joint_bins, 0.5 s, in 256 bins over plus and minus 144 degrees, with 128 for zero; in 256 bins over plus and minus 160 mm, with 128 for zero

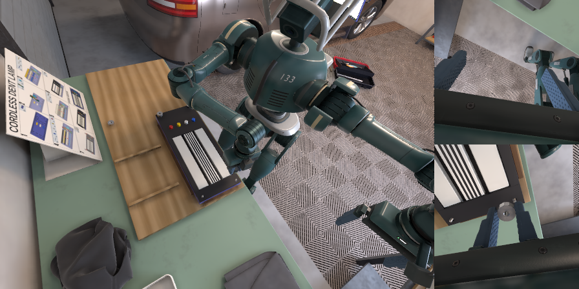R joints 86 -5 -84 88 -94 96 -157, 362 118 942, 0 -1 -100, -94 35 0, 25. L joints 137 84 -110 99 99 -116 16, 352 480 1101, 0 0 -100, 0 -100 0, 110. Torso joints 365. Base. Camera 694 254 1564, -47 -33 -82, -71 69 12

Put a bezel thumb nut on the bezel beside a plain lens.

126 125 126 126 126 126 126 0 128 128 128 128 128 128 128 255 128 128 128 128
